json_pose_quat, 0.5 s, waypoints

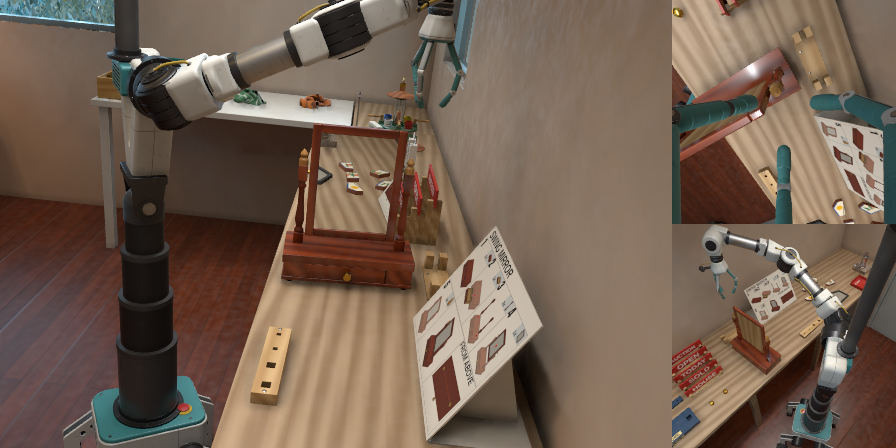R 638 -254 481, 0 0 -100, 7 -100 0, 60, tips 0 -36 200, 31 18 199, -31 18 199. Base. Camera -259 -1526 784, 43 81 -39, 90 -43 9
{"arm": {"position": [0.638, -0.254, 0.481], "rotation": [0.001, 0.999, 0.037, 0.000], "gripper": 0.060, "thumb": [0.000, -0.036, 0.200], "index": [0.031, 0.018, 0.199], "middle": [-0.031, 0.018, 0.199]}, "base": [0.000, 0.000, 0.000]}

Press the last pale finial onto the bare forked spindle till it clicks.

{"done": true}
